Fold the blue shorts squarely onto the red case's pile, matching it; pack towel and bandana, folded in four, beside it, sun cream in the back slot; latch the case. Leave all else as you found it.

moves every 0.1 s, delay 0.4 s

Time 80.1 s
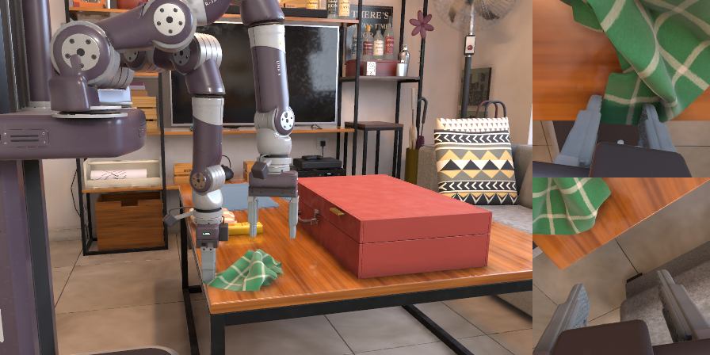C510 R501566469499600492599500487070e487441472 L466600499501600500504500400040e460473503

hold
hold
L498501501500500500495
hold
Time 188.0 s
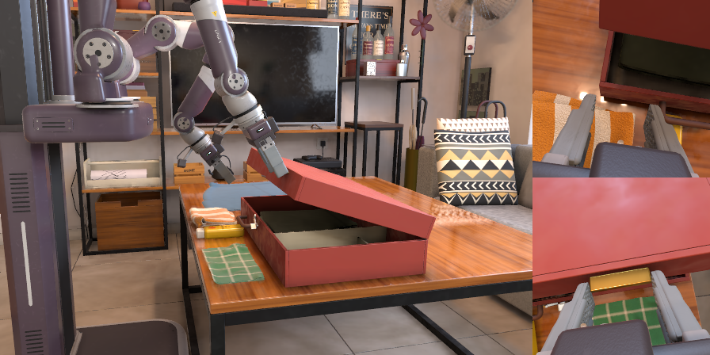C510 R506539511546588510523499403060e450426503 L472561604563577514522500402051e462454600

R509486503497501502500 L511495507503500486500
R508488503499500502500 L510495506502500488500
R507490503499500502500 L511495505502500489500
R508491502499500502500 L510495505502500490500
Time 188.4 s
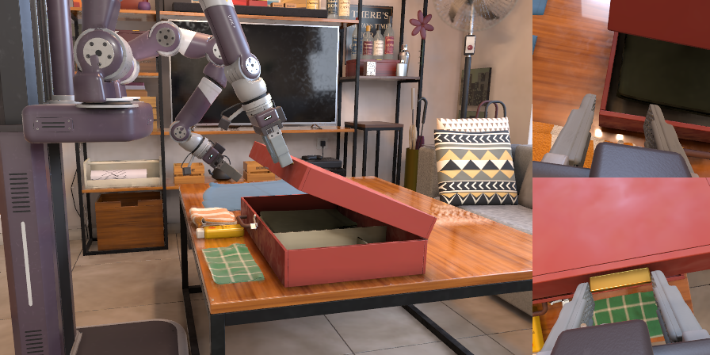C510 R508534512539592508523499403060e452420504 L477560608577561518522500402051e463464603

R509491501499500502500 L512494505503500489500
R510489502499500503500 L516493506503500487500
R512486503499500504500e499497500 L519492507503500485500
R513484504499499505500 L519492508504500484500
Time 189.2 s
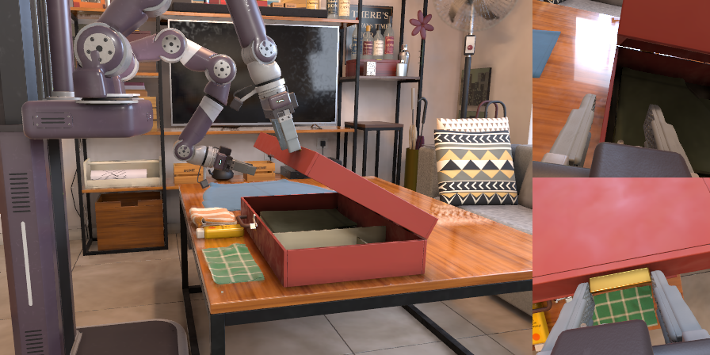C510 R513526513531595503522496402060e462411507 L490555613594526521522500402051e463478607

R518483506499499507500e507507502 L529486506504500484496e493511497
R518483506499500507500 L529485506504500484500e495513496
R514487505500500504500 L522488504502500488500e496510498
R507495504 L510494502501500494500e498505498
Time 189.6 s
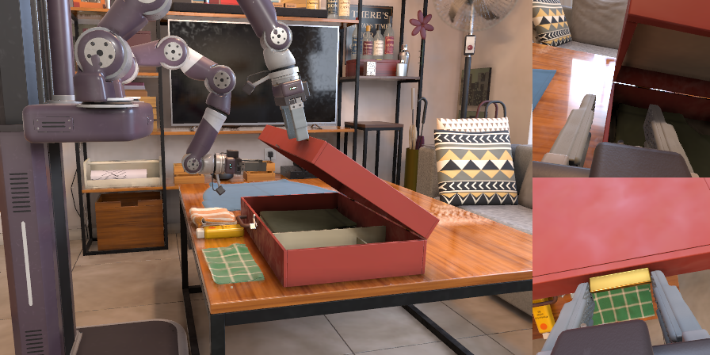C510 R518519514522597503523497403060e460411507 L499551616597502522522500403049e461485608

Le499506499
R502500502
hold
R501501502
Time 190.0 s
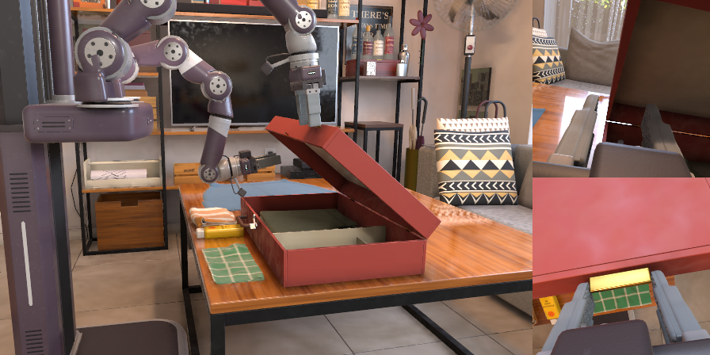C510 R524512516511599501523498403060e463413507 L510545618596481522522500403045e459488607

hold
L501499500
L508498502
Re501501501 L515496503500500500497e497496499
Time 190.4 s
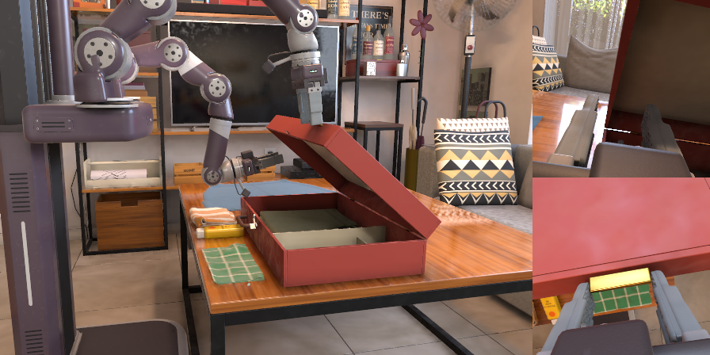C510 R525512516512599501523498403060e463414507 L511545618595477522522500403045e459490607

L517495504
L517494504
L517495505
L518495505500500500497
L518496504
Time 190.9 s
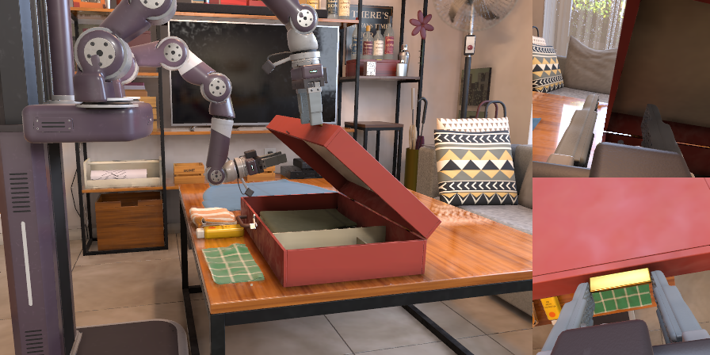C510 R525512516512599501523498403060e463414507 L515544619595477522522500403043e458489606

L516496503
L509497502
hold
hold
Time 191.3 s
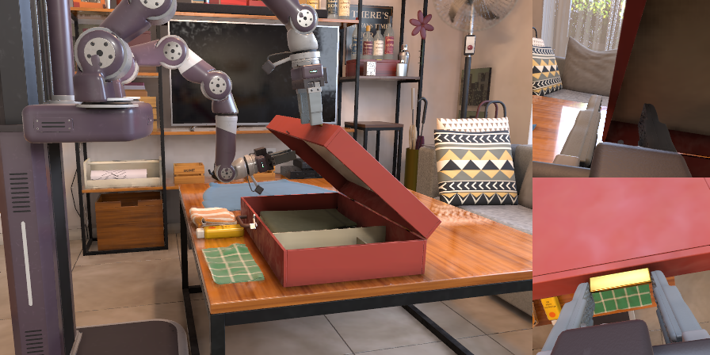C510 R525512516512599501523498403060e463413507 L523542621595477522522500403039e459488607

L499499501499500501480
hold
L500500500500500500500
R500501502501499500500
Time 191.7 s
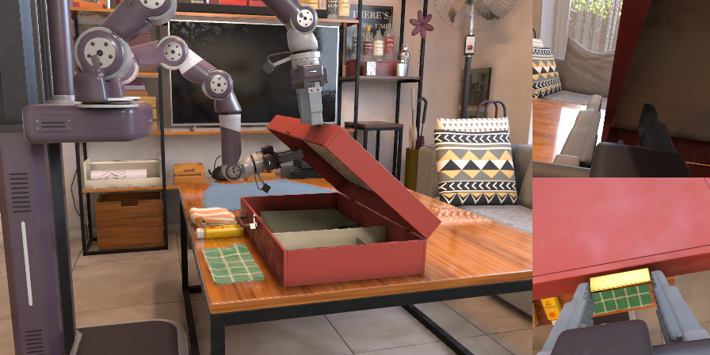C510 R525512516512599501523498403060e463413507 L527541622595477522522500403039e460487606

L500500497500501500479
hold
hold
hold
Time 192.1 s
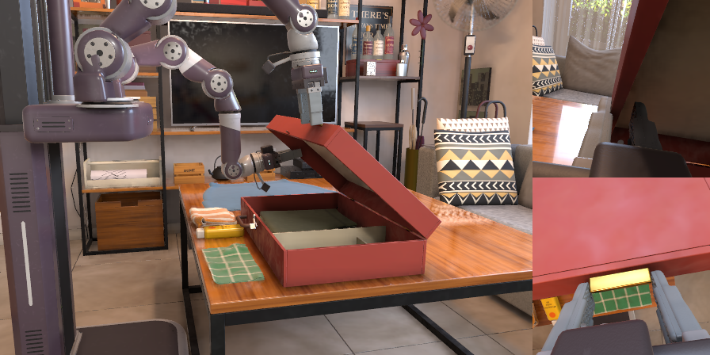C510 R525512516512599501523498403060e463414507 L527541623595478522523500403021e460487607

hold
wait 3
R500500502500500500500 L500500497
R499499501500500500510 L499499502
R499499500500500500505 L498499503
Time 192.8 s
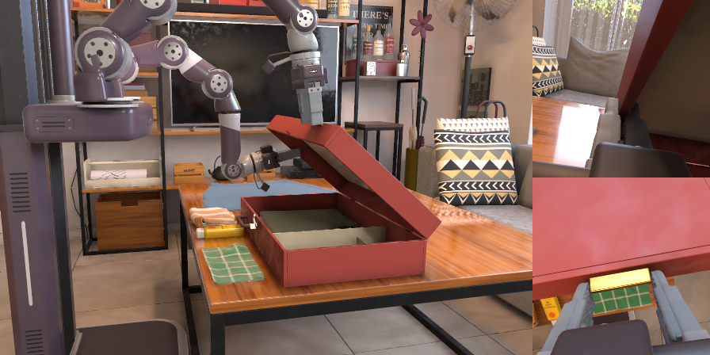C510 R525512516512599501523498403060e463414507 L527541624595477523523499403008e460487608

hold
hold
R498499501500500500517
hold
hold
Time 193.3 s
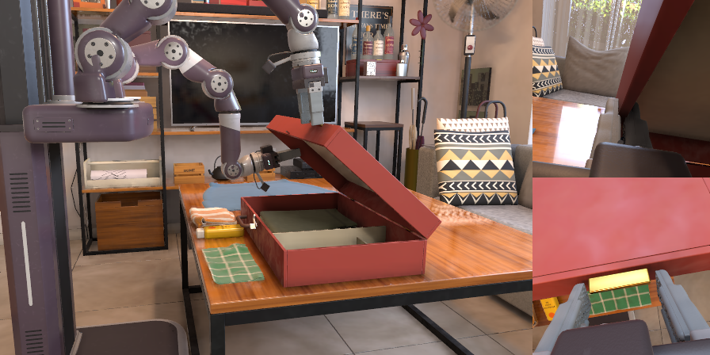C510 R525512515512599501523498403065e463413507 L527541624595478522522500403008e460487609

hold
R497498500 L499499503
R492493499 L500498503500500501500
R486487498 L501497504499500502500
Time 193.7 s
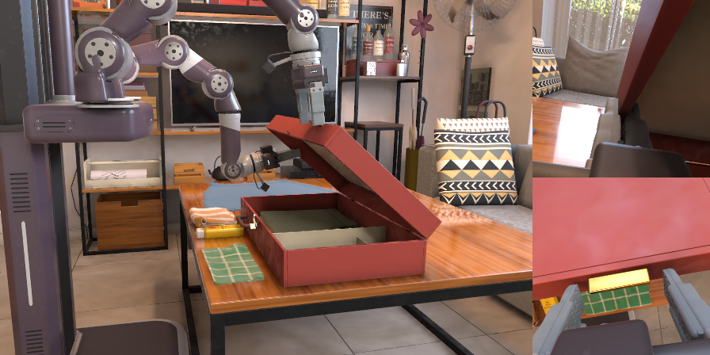C510 R525512516512599501523498403082e463413507 L527541624595477522522500403008e460487609

R484485498 L502496504499500502500
R482487497 L503495504499500503500
R477496497500500500500 L507492505498500505500
R472506496501500499500 L511489506498500506500
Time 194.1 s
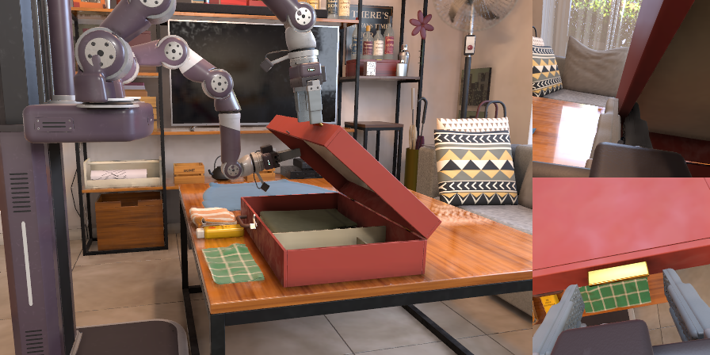C510 R523510515512599501523498403082e462412507 L527541624595478522522500403008e459487609

R470511496 L514488507498500507500
R471512496501501500503 L516487508498500507500
R479516500500501504500 L519487509498500506500
R486520503499500508505 L523487510498500506500
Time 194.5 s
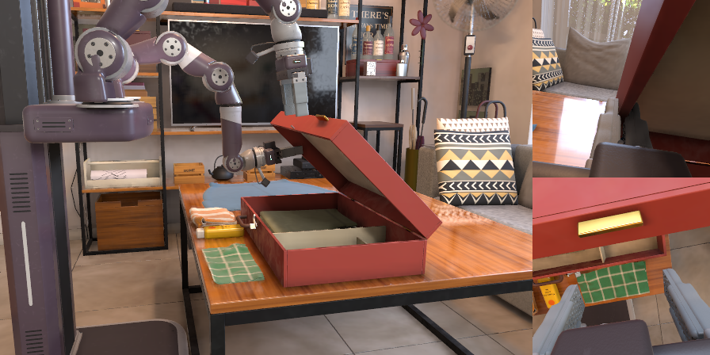C510 R514507514513599501523498403082e454407506 L529538625596485522522500403008e460481609

R491522505498500509500 L525487511498500507500
R492522505497500509503 L525489510498500507500
R496518505498498508500 L526491511498500507500
R501513505498497506503 L526493511498500507500
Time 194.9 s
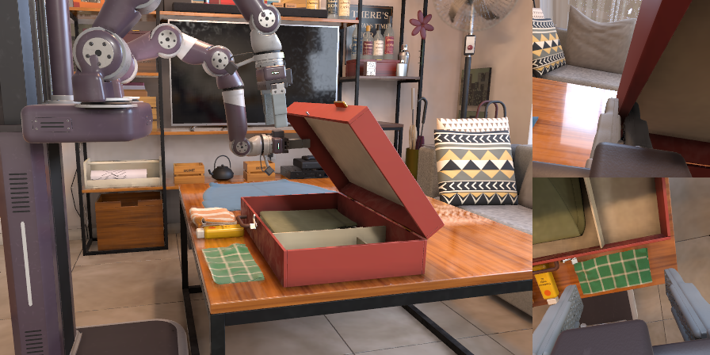C510 R503514513510599502522500403088e451405505 L536533626597499522522500403007e461470609

R504511505498497505500 L526496511498500507500
R503510505499497505500 L525497511498500507500
R502505504 L523499510498500507500
L522502510498500506500
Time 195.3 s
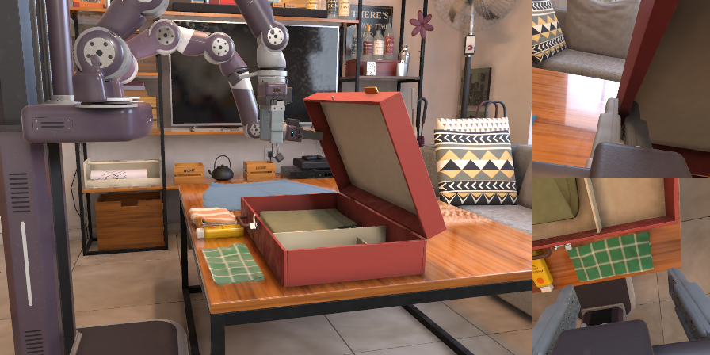C510 R501522514497600499524500403094e459410507 L547527629597513522522500403008e461460609

L522503510499500505500
L520504510499500505500
L511504508
L502504506500500500500
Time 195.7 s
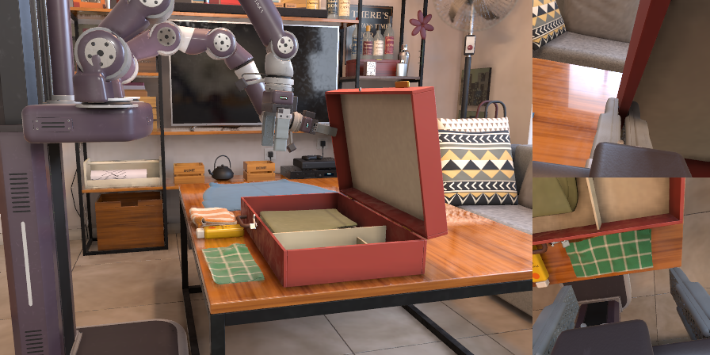C510 R502526515492600498527500404094e464415509 L559525631594525522522500403008e462457609

hold
hold
hold
hold
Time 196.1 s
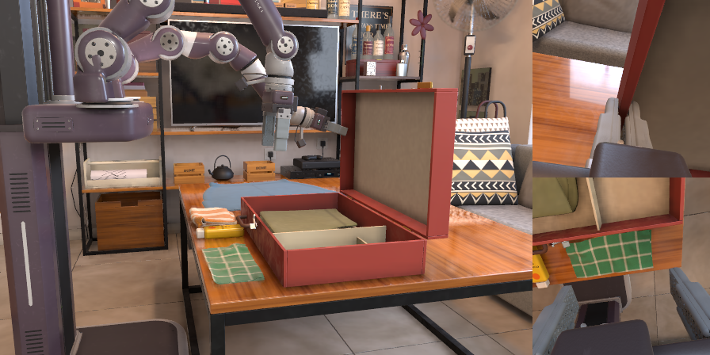C510 R502526515492600498527500404094e464415509 L567525633593531521522500402008e464459609

R499500502
R499500503
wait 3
L501503505
L505503505500500501500
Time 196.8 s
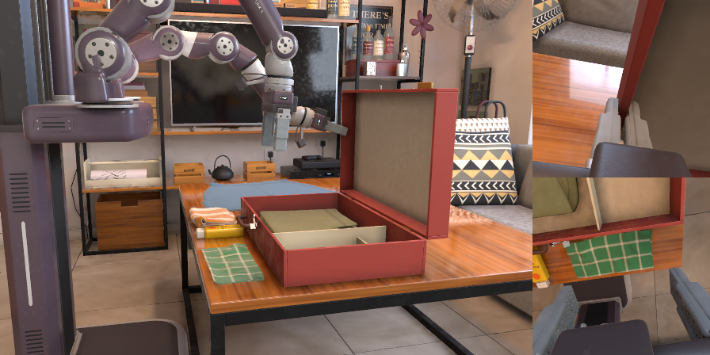C510 R502526516492600498527500404094e464415509 L567525633593531521522500402007e464459610

L507502504500500501500
L508502504500500500500
L508501503500500500500
L507500502500500500500
R499499501
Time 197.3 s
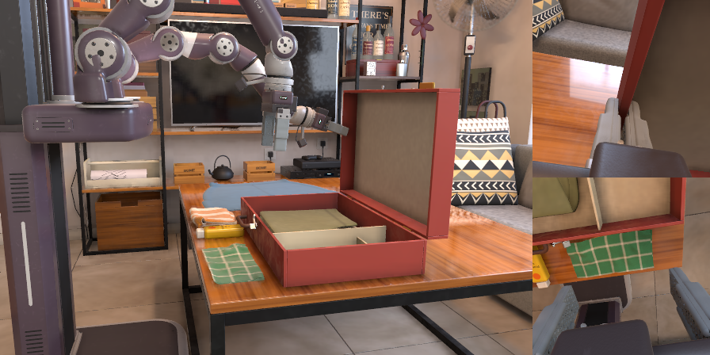C510 R502526516492600498527500404094e464415509 L568525634592533521522500402008e464460610

L501499501
hold
hold
L504500501
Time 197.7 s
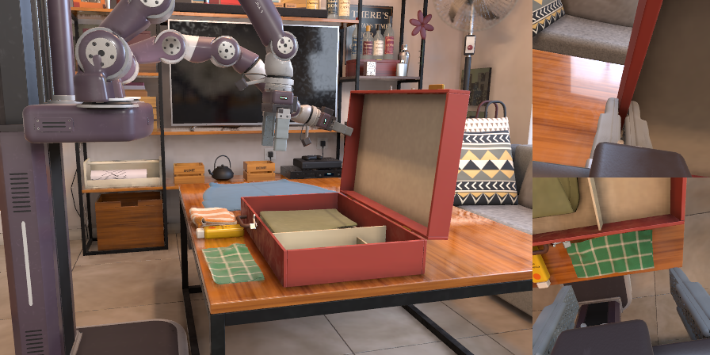C510 R502526516492600498527500404094e464415509 L572525634591535521522500403008e465462609

L509501502
L511502503
L509502503
L504501501
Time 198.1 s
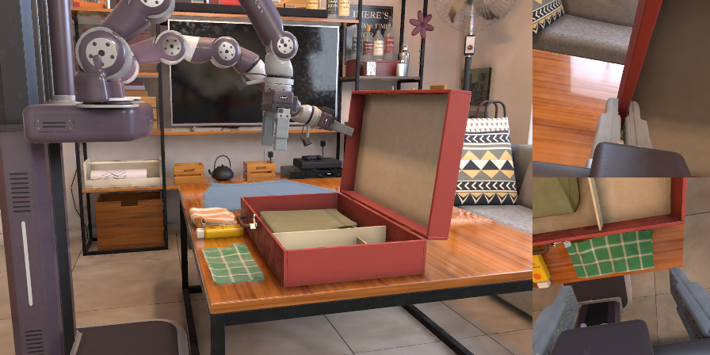C510 R502526516492600498527500404094e464415510 L572525634591535521522500403008e465463609

L501500500
hold
hold
L504501501
